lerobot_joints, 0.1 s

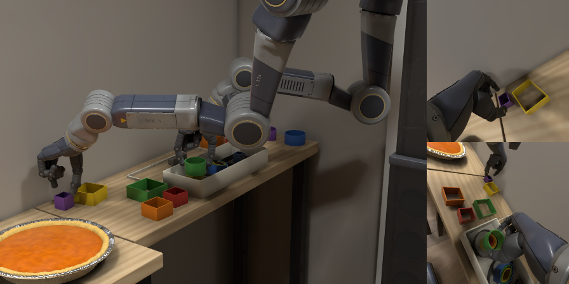R joints -41 9 1 91 -5 -64 8, 419 66 70, 0 -1 -100, 85 53 0, 30, tips 16 16 125, 15 77 125, 7 45 63, -10 43 56, -22 42 51. L joints -10 27 45 70 5 -53 -36, 587 330 52, 10 0 -100, -99 -6 -10, 25, tips 15 -19 124, 15 -74 125, 6 -44 74, -10 -40 66, -21 -40 59. Torso joints 744. Base. Camera -519 1290 611, 56 -77 -31, -81 -58 -1
{"right_j1.pos": -40.7, "right_j2.pos": 9.4, "right_j3.pos": 1.4, "right_j4.pos": 90.8, "right_j5.pos": -5.5, "right_j6.pos": -63.6, "right_j7.pos": 7.8, "right_grip.pos": 32, "right_thumb_x.pos": 15.6, "right_thumb_y.pos": 15.6, "right_thumb_z.pos": 124.6, "right_index_x.pos": 14.9, "right_index_y.pos": 77.3, "right_index_z.pos": 125.2, "right_middle_x.pos": 6.5, "right_middle_y.pos": 44.8, "right_middle_z.pos": 62.7, "right_ring_x.pos": -10.3, "right_ring_y.pos": 42.9, "right_ring_z.pos": 56.0, "right_little_x.pos": -21.9, "right_little_y.pos": 41.7, "right_little_z.pos": 51.1, "left_j1.pos": -10.1, "left_j2.pos": 26.8, "left_j3.pos": 44.9, "left_j4.pos": 70.2, "left_j5.pos": 5.1, "left_j6.pos": -53.2, "left_j7.pos": -36.2, "left_grip.pos": 26, "left_thumb_x.pos": 14.9, "left_thumb_y.pos": -18.9, "left_thumb_z.pos": 124.1, "left_index_x.pos": 15.4, "left_index_y.pos": -73.6, "left_index_z.pos": 125.3, "left_middle_x.pos": 6.0, "left_middle_y.pos": -43.7, "left_middle_z.pos": 74.0, "left_ring_x.pos": -10.5, "left_ring_y.pos": -40.0, "left_ring_z.pos": 66.0, "left_little_x.pos": -21.4, "left_little_y.pos": -39.5, "left_little_z.pos": 59.3, "t1.pos": 744.0, "forward.pos": 0.0, "left.pos": 0.0, "turn_left.pos": 0.0}

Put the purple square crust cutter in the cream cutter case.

{"right_j1.pos": -40.6, "right_j2.pos": 8.9, "right_j3.pos": 1.3, "right_j4.pos": 89.2, "right_j5.pos": -5.5, "right_j6.pos": -61.6, "right_j7.pos": 8.1, "right_grip.pos": 16, "right_thumb_x.pos": 16.7, "right_thumb_y.pos": 28.4, "right_thumb_z.pos": 123.1, "right_index_x.pos": 16.0, "right_index_y.pos": 65.5, "right_index_z.pos": 123.5, "right_middle_x.pos": 6.5, "right_middle_y.pos": 44.9, "right_middle_z.pos": 62.6, "right_ring_x.pos": -10.6, "right_ring_y.pos": 42.4, "right_ring_z.pos": 56.5, "right_little_x.pos": -21.3, "right_little_y.pos": 41.2, "right_little_z.pos": 51.5, "left_j1.pos": -9.9, "left_j2.pos": 26.6, "left_j3.pos": 44.9, "left_j4.pos": 69.0, "left_j5.pos": 5.6, "left_j6.pos": -52.0, "left_j7.pos": -36.5, "left_grip.pos": 21, "left_thumb_x.pos": 15.0, "left_thumb_y.pos": -21.9, "left_thumb_z.pos": 123.5, "left_index_x.pos": 15.4, "left_index_y.pos": -69.7, "left_index_z.pos": 125.2, "left_middle_x.pos": 6.0, "left_middle_y.pos": -43.7, "left_middle_z.pos": 73.3, "left_ring_x.pos": -10.0, "left_ring_y.pos": -40.0, "left_ring_z.pos": 65.7, "left_little_x.pos": -21.3, "left_little_y.pos": -38.8, "left_little_z.pos": 58.7, "t1.pos": 743.9, "forward.pos": 0.0, "left.pos": 0.0, "turn_left.pos": 0.0}
